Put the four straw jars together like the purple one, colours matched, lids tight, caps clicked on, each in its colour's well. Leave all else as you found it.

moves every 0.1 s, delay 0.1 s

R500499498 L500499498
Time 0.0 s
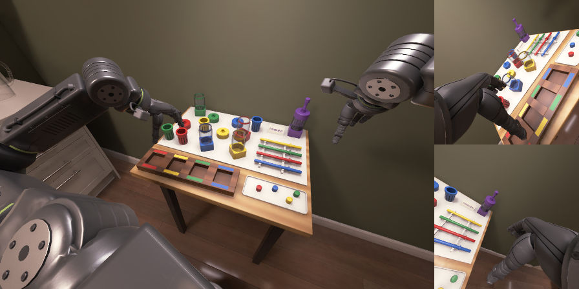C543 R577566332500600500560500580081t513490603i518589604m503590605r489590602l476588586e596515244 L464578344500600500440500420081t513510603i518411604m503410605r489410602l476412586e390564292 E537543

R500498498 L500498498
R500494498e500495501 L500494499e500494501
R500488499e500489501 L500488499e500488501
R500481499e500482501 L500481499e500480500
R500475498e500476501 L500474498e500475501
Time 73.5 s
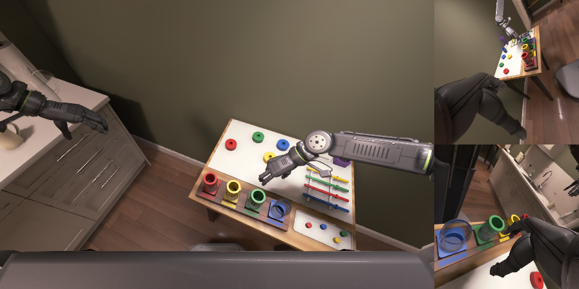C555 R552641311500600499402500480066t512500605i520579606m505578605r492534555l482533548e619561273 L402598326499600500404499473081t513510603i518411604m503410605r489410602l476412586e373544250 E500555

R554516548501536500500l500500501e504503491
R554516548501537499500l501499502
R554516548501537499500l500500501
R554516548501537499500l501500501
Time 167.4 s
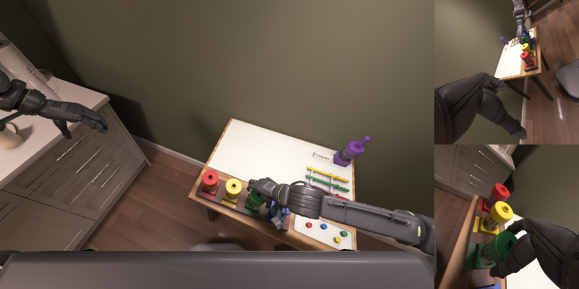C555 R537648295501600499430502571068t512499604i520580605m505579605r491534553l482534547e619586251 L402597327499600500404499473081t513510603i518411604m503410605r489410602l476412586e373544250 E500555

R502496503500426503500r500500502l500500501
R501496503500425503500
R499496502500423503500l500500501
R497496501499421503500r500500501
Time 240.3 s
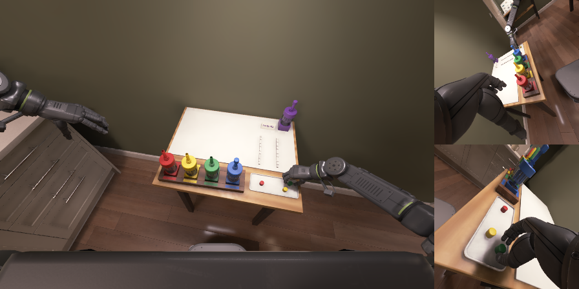C555 R581674320500600499407500537023t513522604i520557605m505557605r492534555l482533550e616591252 L402598326499600500404499473081t513510603i518411604m503410605r489410602l476412586e373544250 E500555

Rt500503500i500496500m500496500
Rt499503500m500496500
Rt499503500i500496500m500496500
Rt500499500i500496500m500501500
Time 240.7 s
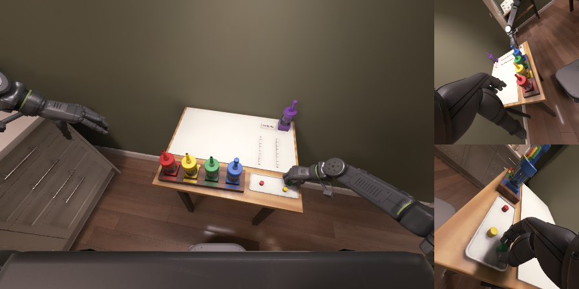C555 R581674319500600499407501537016t513524604i520553605m506553605r492534555l482533550e616591252 L402598326499600500404500473081t513510603i518411604m503410605r489410602l476412586e373544250 E500555

Ri500496500
Ri500496500
Rt500505499i499500500m500498500
R500497500t501510498i499499499m500495499r500500498l500500498
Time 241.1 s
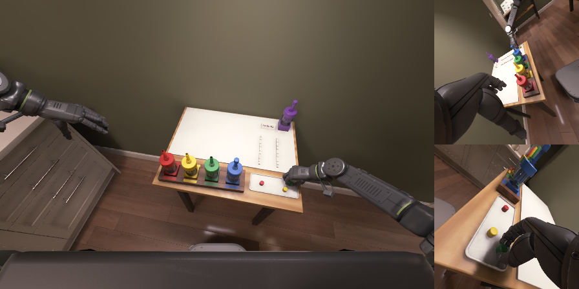C555 R581674319500600499407501537016t513523604i520549605m506553605r492534555l482533550e616591252 L402598326499600500404499473081t513510603i518411604m503410605r489410602l476412586e373544250 E500555

R500486500
R500471500i499497499r500500497
R500452499i499496499m499495498l500500498
R500437499t500509498i499495499r500500498
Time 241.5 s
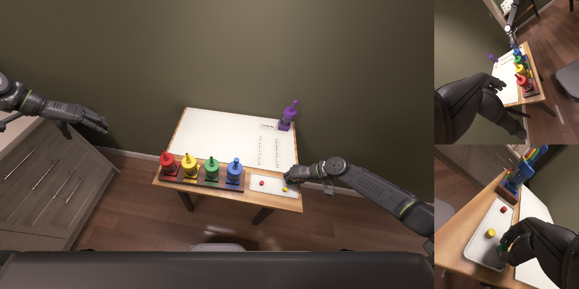C555 R581672320500600499407501537013t513526604i520551605m506552605r492534554l482533548e617589252 L402598326499600500404499473081t513510603i518411604m503410605r489410602l476412586e373544250 E500555

R495428499t500511497i499494498m499494497r500500498l501500498
R487425500t500512497r499500498l501501498
R473430501t501513495i499494497m500493497r499500498
R460436502i499494498r500500498l500500498
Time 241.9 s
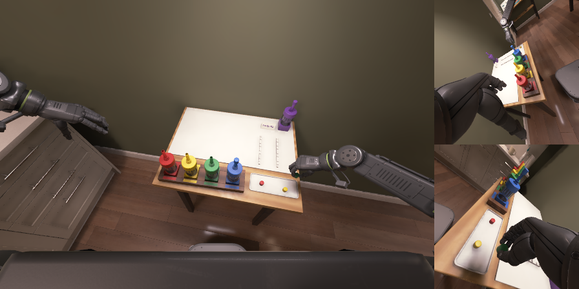C555 R580654320501600500407501537012t513526604i519550605m505551605r492534551l482533546e624577250 L402598326499600500404499473081t513510603i518411604m503410605r489410602l476412586e373544250 E500555

R446448503t501514496r500501498l500500498
R437459504m500493497r500501498
R429470505
R426477505e477530536
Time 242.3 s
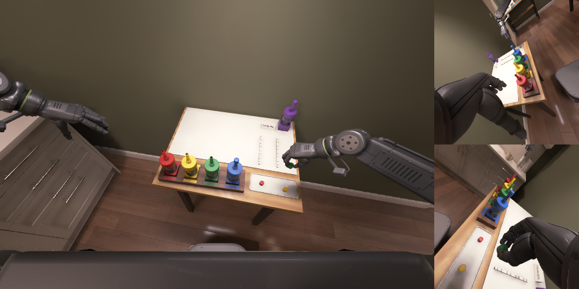C555 R565633321501600499407501537012t513526604i519550605m505551605r492535548l482534544e624574253 L402598327499600500404499473081t513510603i518411604m503410605r489410602l476412586e373544250 E500555

R424481505e471532541
R423482506
R423482506t500509497i500495498m500494498r500501499l500501499
R423482506
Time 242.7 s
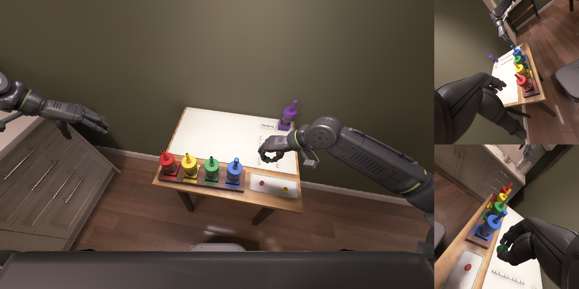C555 R545627322501600499407501537012t513526604i519550605m505551605r492535548l482534543e616584264 L402598326499600500404499473081t513510603i518411604m503410605r489410602l476412586e373544250 E500555

R423482505
R423482505t500510497i499497499e448511551
R423484505e448499553
R426488505t501513497i499496499e448492550
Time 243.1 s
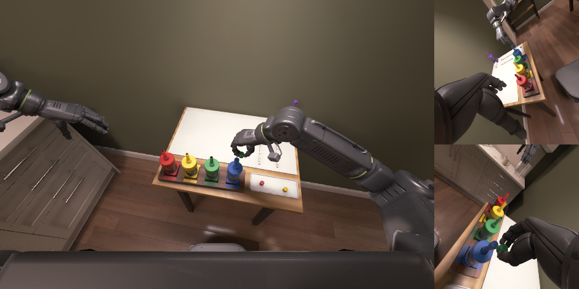C555 R518622325501600499407501537012t512526604i520549605m505551605r492536547l482535543e601592279 L402598326499600500404499473081t513510603i518411604m503410605r489410602l476412586e373544250 E500555

R440503503t501514496i499495498m500493497
R458517502i499494498
R477519500m500492497
Rt501514495
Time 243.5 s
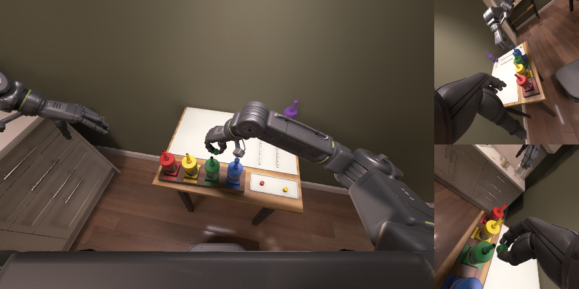C555 R499620326501600499407501537012t512526604i520549605m505552605r492536547l482535543e587591291 L402598326499600500404499473081t513510603i518411604m503410605r489410602l476412586e373544249 E500555

R498506499
Rt500509497i499496499m499494497
hold
hold
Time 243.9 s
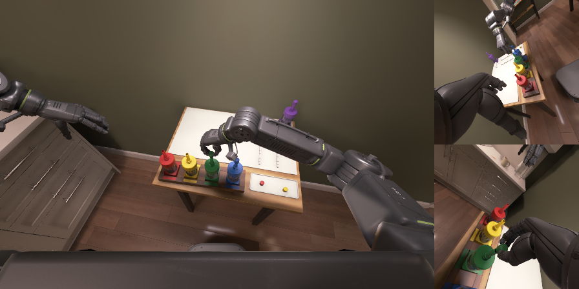C555 R495624326501600499407501537012t512526604i520549605m506552605r492536547l482535543e585593292 L403598326499600500404500473081t513510603i518411604m503410605r489410602l476412586e373544250 E500555

Rt501510497
hold
R502499498
hold
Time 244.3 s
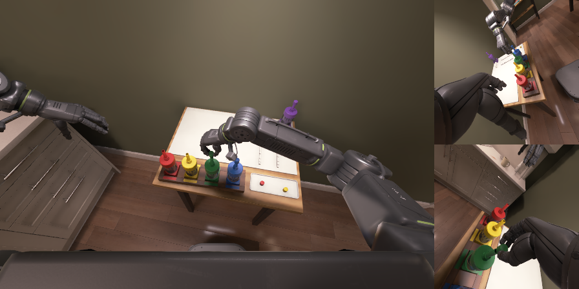C555 R495624326501600499407501537012t512526604i520549605m505551605r492536547l482535543e585593291 L403598326499600500404500473081t513510603i518411604m503410605r489410602l476412586e373544250 E500555

hold
R502499499
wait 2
R501502498500500501500
R501505496500500502500
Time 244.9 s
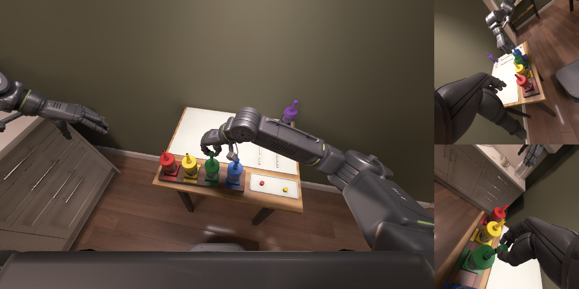C555 R495624326500600499407501537012t512526604i520549605m505551605r492536547l482535543e585593291 L403598326499600500404500473081t513510603i518411604m503410605r489410602l476412586e373544250 E500555

R501509496
R501510497
R501511499
R501511499
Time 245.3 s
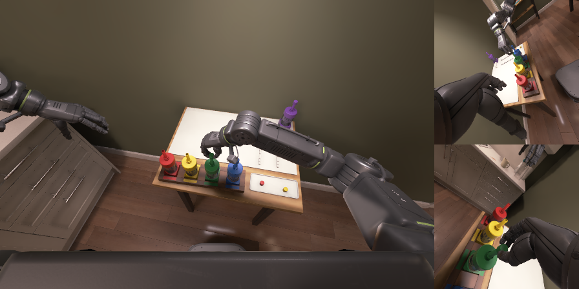C555 R495627326499600499407499537012t512526604i520549605m505551605r492536547l482535543e585594290 L403598326499600500404500473081t513510603i518411604m503410605r489410602l476412586e373544250 E500555

hold
hold
hold
hold
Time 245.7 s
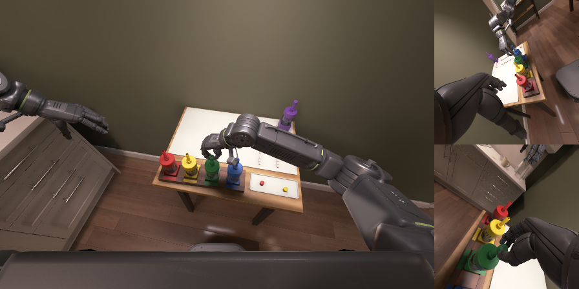C555 R495629326499600499407499537012t512526604i520549605m505551605r492536547l482535543e585595289 L403598326499600500404500473081t513510603i518411604m503410605r489410602l476412586e373544250 E500555

R502500499500499500500t500507498i499497499m500496498
Rt500503500i500499500m500499500
Rt500499500i500501500m500501500
Rt500499500i500501500m500501500
Rt500498500i500502500m500502500
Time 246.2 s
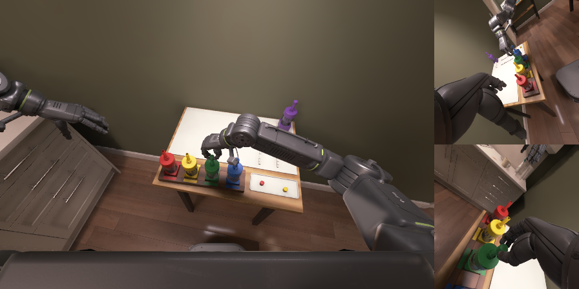C555 R495629326499600499407499536014t512524605i520550605m505552605r492536547l482535543e586595289 L403598326499600500404500473081t513510603i518411604m503410605r489410602l476412586e373544250 E500555

R501498499t500498500i500503500m500502500
R501488499t500494500i500508500m500506500r500500501l500499501
R505478498t500493500i500510500m500508500r500498503
R521475495i500509500r500499505l500499503
R542481492t501497500r500499503l500499503
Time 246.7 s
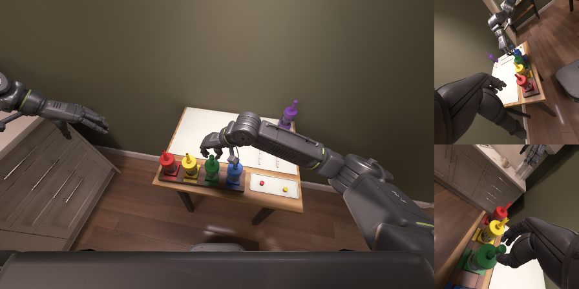C555 R495628326499600499407499536022t512521605i520555605m505556605r492536547l482535543e586594290 L403598326499600500404500473081t513510603i518411604m503410605r489410602l476412586e373544250 E500555

R560490489r500500502l501499505
R571498486m500501500r500500502
R576502485l500500503
R578504485
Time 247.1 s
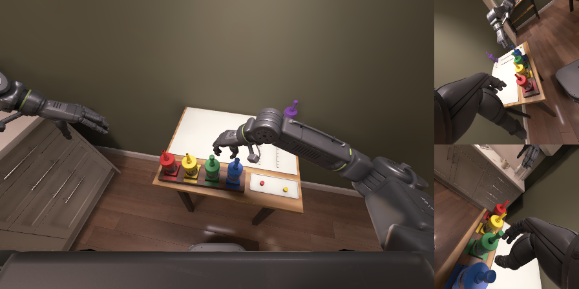C555 R507622324499600500407499537033t513517604i520562605m505562605r492534551l482533547e599590283 L403598326500600500404500473081t513510603i518411604m503410605r489410602l476412586e373544250 E500555

R578504486500500499500r500500502l500500501
R578505486
R578505486
R578506486r500500501l500500501
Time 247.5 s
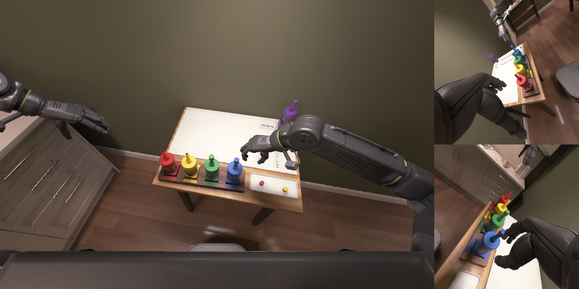C555 R533624320499600500407499536033t513516604i520562605m505562605r492534554l482533549e616581268 L402598326500600500404500473081t513510603i518411604m503410605r489410602l476412586e373544250 E500555

R576510486
R574517486
R567530488500501499500
R558543490
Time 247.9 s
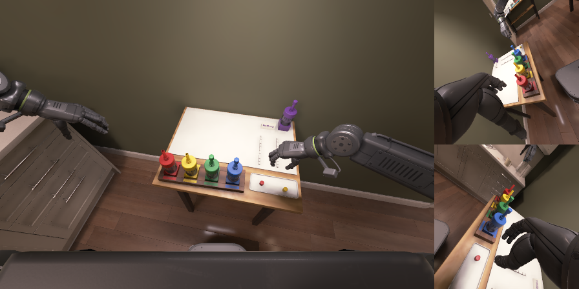C555 R557627316499600500407499536033t513516604i520562605m505562605r492534555l482533550e626568253 L402598326499600500404500473081t513510603i518411604m503410605r489410602l476412586e373544250 E500555

R543557492
R529566494
R516573496e490532508
R507574497e487537511
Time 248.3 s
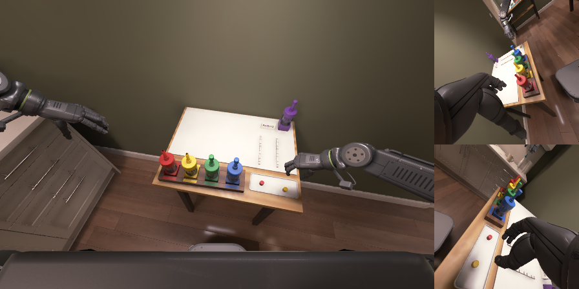C555 R572642313499600499407499537033t513516604i520562605m505562605r492534555l482533550e627567249 L402598327499600500404500473081t513510603i518411604m503410605r489410602l476412586e373544250 E500555

R502565498
R500553498501499498500
R500533498
R500518498501500499500
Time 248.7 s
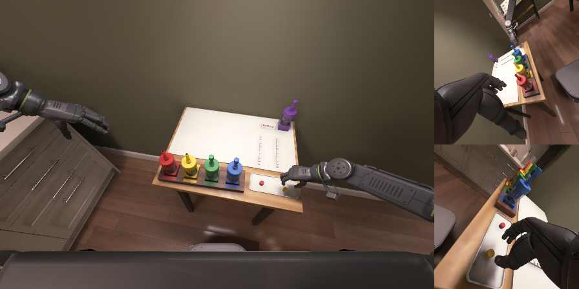C555 R574663313499600499407500537033t513516604i520562605m505562605r492534555l482533550e623578252 L402598326499600500404499473081t513510603i518411604m503410605r489410602l476412586e373544250 E500555

hold
hold
hold
hold
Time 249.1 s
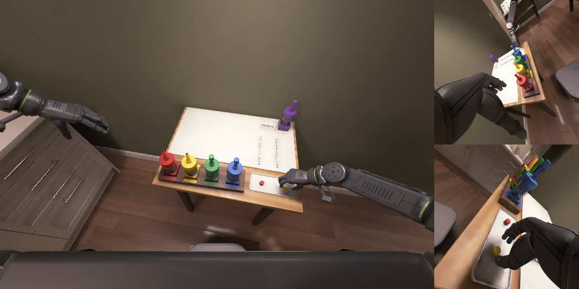C555 R574668313500600500407500537033t513516604i520562605m505562605r492534555l482533550e622581252 L402598326499600500404500473081t513510603i518411604m503410605r489410602l476412586e373544250 E500555

hold
R500499500
R499499500
R499499500
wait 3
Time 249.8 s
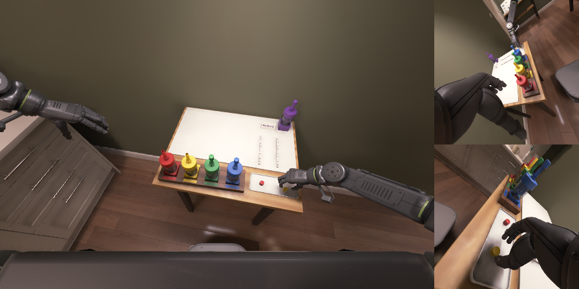C555 R574668313500600500407500537033t513516604i520562605m505562605r492534555l482533550e622581252 L402598326499600500404499473081t513510603i518411604m503410605r489410602l476412586e373544250 E500555

R500506499t500505500i500495500m500495500
R501513498
R501518498t500505500i500495500m500495500
R501517498t500504500i500495500m500495500
R500512498t500504500i500495500m500495500
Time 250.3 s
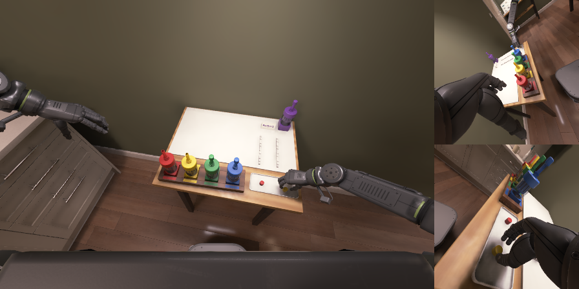C555 R574671313500600500407500537024t513521604i520558605m505558605r492534555l482533550e621583253 L402598326499600500404500473081t513510603i518411604m503410605r489410602l476412586e373544250 E500555

Rt500504500i500495500m500495500
Rt500504500i500495500m500495500
Rt500504500i500495500m500495500
Rt499500500i500495500m500499500
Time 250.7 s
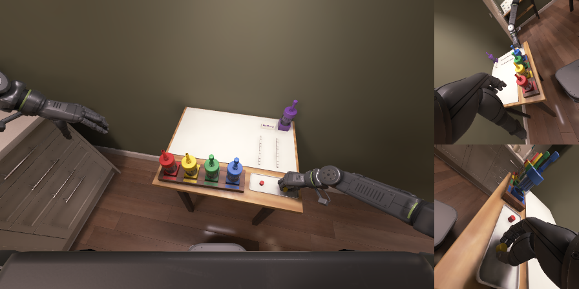C555 R574674313500600500407500537015t513525605i520552605m505552605r492534555l482533550e620585253 L402598326499600500404499473081t513510603i518411604m503410605r489410602l476412586e373544250 E500555

Rt500504499i499498499m500498499
Rt501511497i499497499m500496498r500500499l501500498
Rt502516495i499496498m500494497r500500497
Rt501512496m500496498
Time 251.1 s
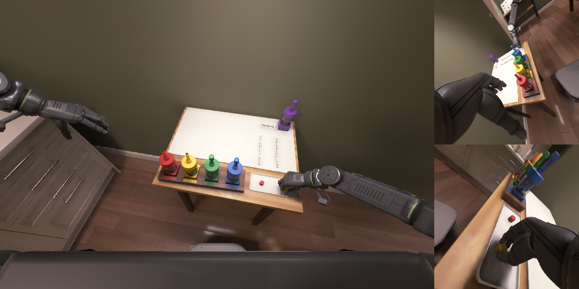C555 R574674313500600500407500537013t513525605i520550605m505551605r492534555l482533550e620585253 L402598327499600500404500473081t513510603i518411604m503410605r489410602l476412586e373544250 E500555

Rt501511497i499494498m500494498l500500498
R500498499r500500498l500500498
R500486499r500500498
R501471500t501511497r500500498l501500498
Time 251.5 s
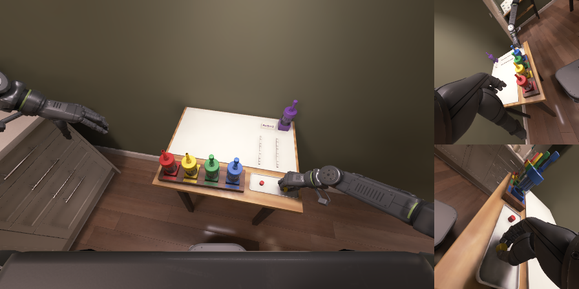C555 R574674313500600500407500537012t513526604i520551605m506551605r492534552l482533547e620585253 L402598326499600500404499473081t513510603i518411604m503410605r489410602l476412586e373544250 E500555

R501452500
R500438499r500500498l500500498
R499428499t501513496i499493498m499494497r500500498l500500498
R496424499t501515496m499493497
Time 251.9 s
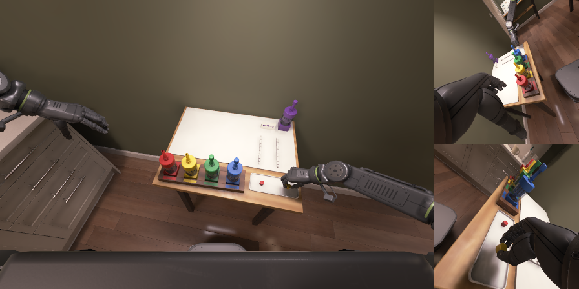C555 R574662313500600500407500537012t513526604i520550605m506551605r492534550l483533545e623577251 L402598326499600500404499473081t513510603i518411604m503410605r489410602l476412586e373544250 E500555

R489424500t501516495i498492497r499501498l500501499
R479426502m500493497
R464435505l500501499
R451447507r500501499l500501499
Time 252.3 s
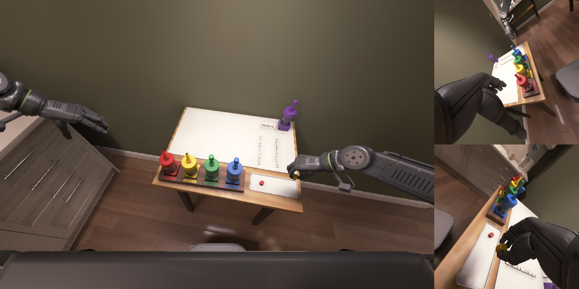C555 R571639313501600501407500537011t513527604i520550605m505551605r492535548l482534544e628565249 L402598327499600500404499473081t513510603i518411604m503410605r489410602l476412586e373544250 E500555

R438462510
R430474511e481533540
R426483512e474537548
R424488512
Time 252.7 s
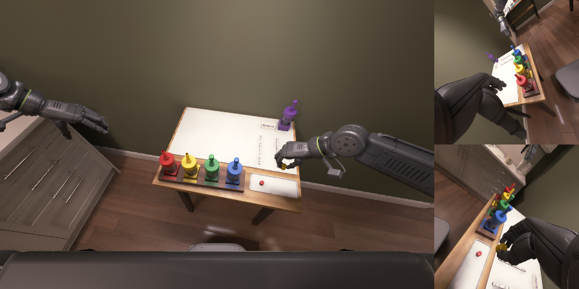C555 R557626316501600500407501537011t513526604i520550605m505551605r492535547l482535543e625569255 L402598327499600500404499473081t513510603i518411604m503410605r489410602l476412586e373544250 E500555

R423491512
R423491512
R423491512
R423491512
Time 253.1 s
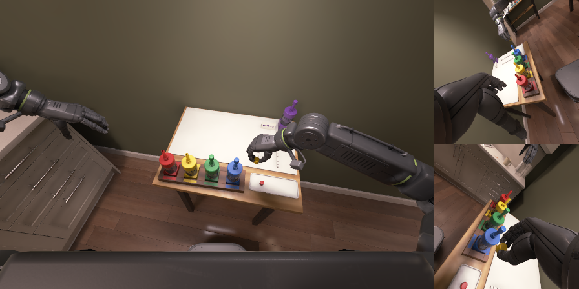C555 R534622320501600500407501537011t513526604i520550605m505551605r492535547l482535543e614581271 L402598326499600500404499473081t513510603i518411604m503410605r489410602l476412586e373544250 E500555

R423492512
R423492511
R423492511
R423492511
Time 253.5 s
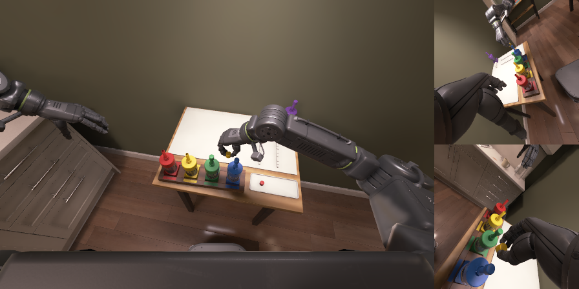C555 R507620324501600500407501537011t513526604i520550605m505551605r492535547l482535543e595589287 L402598326499600500404499473081t513510603i518411604m503410605r489410602l476412586e373544250 E500555

R424494512
R427498511
R442510509
R459522505
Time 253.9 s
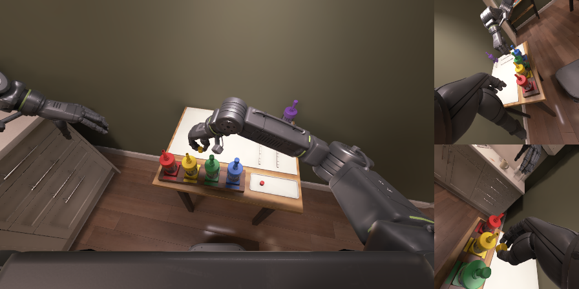C555 R483618328501600500407501537011t513526604i520550605m505551605r492535547l482535543e574591297 L403598326499600500404499473081t513510603i518411604m503410605r489410602l476412586e373544250 E500555

R478522503
R492516501
hold
hold
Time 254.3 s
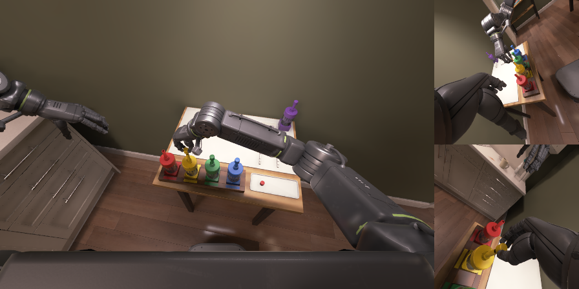C555 R472624330501600500407501537011t513526604i520550605m505551605r492535547l482535543e564593298 L403598326499600500404500473081t513510603i518411604m503410605r489410602l476412586e373544250 E500555

R501500499
hold
R501500499
R502502498503500501500
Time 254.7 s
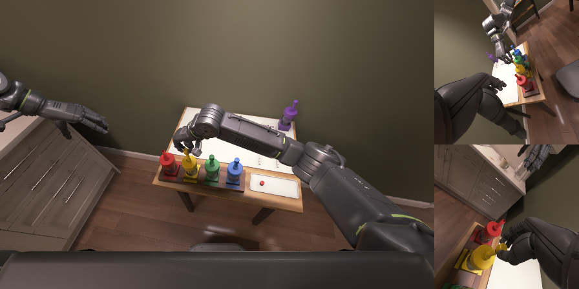C555 R472624330500600500407500537011t513526604i520550605m505551605r492535547l482535543e564593298 L403598326499600500404500473081t513510603i518411604m503410605r489410602l476412586e373544250 E500555

R503505498505500502500
R503507497505500502500
R502509498
R502511498
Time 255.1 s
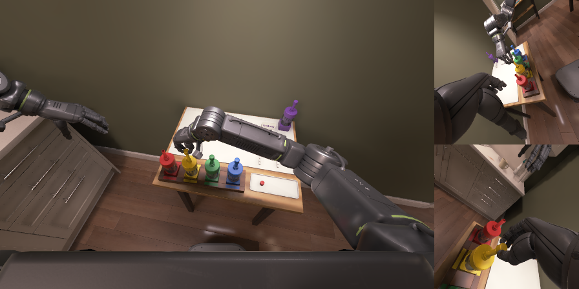C555 R472625330499600503407498537011t513526604i520550605m505551605r492535547l482535543e565595297 L403598326499600500404500473081t513510603i518411604m503410605r489410602l476412586e373544250 E500555

R501511499
R501508499
hold
hold
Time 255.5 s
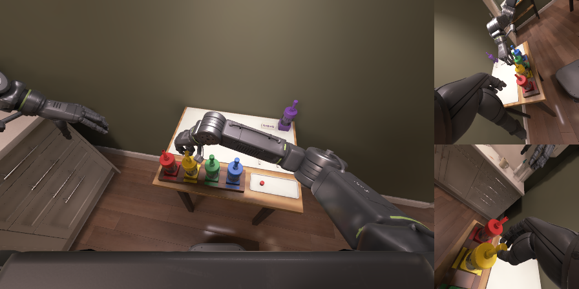C555 R472629330499600505407497537011t513526604i520550605m505551605r492535547l482535543e565596296 L403598326499600500404500473081t513510603i518411604m503410605r489410602l476412586e373544250 E500555

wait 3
R501500498
R502500498
hold
hold
